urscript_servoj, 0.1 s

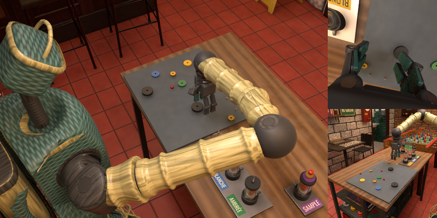R joints 113 35 66 114 -77 -73 87, 652 -65 969, 0 0 -100, 24 97 0, 71. Torso joints 624. Base. Camera -52 -791 2124, 37 54 -76, 77 -63 -7
servoj([1.9729, 0.6175, 1.1455, 1.9955, -1.3361, -1.2814, 1.5156])
rq_move(94)
set_torso([0.624])
set_base([0.000, 0.000, 0.0000])

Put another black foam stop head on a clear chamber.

servoj([1.9224, 0.5361, 1.1395, 1.9417, -1.3697, -1.2365, 1.5491])
rq_move(93)
set_base([0.000, 0.000, 0.0001])
